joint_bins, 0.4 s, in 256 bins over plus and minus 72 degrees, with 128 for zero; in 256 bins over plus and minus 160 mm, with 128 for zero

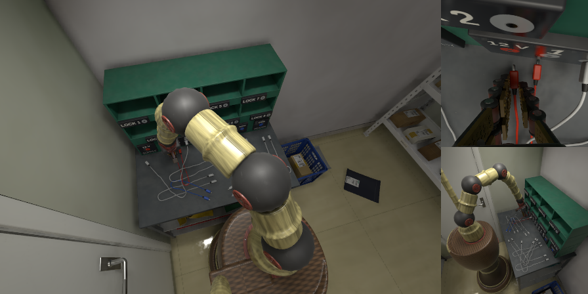R joints -29 35 41 78 -22 12 40, 608 299 854, 26 5 -97, 18 -98 -1, 12. Torso joints 350. Base. Camera 45 179 1824, 48 -13 -87, -26 -97 0

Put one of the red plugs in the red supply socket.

116 128 126 121 128 140 148 0 128 128 128 128
